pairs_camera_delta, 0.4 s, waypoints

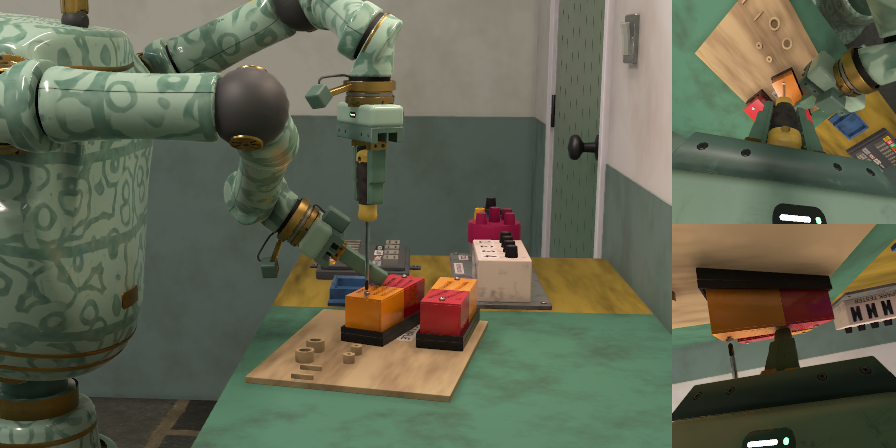R 59 74 1458, 83 55 10, -1 -18 98, 0. L 44 -41 1375, 0 99 17, -40 -16 90, 30. Base. Camera 414, 0 -98 -17

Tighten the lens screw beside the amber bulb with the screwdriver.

R: position x=+0 y=+9 z=+0 rotation rx=-0.2 ry=-0.1 rz=+1.5 | L: position x=+0 y=+9 z=+1 rotation rx=+0.0 ry=+24.4 rz=+4.1 grip=-10 | base forward=+0 left=+0 turn_left=+0.0
